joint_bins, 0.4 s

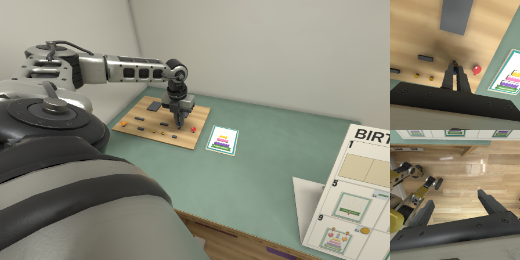R joints 130 71 -124 132 -78 85 11, 319 -271 1037, 0 0 -100, 71 -71 0, 100. L joints 57 84 -71 96 -95 76 44, 374 476 895, 0 0 -100, 52 -85 0, 9. Torso joints 446. Base. Head 49 44. Camera 94 62 1324, 47 55 -69, 75 -66 0

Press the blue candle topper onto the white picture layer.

128 128 128 128 128 128 128 231 152 88 122 116 117 149 154 14 128 128 128 128 128 128
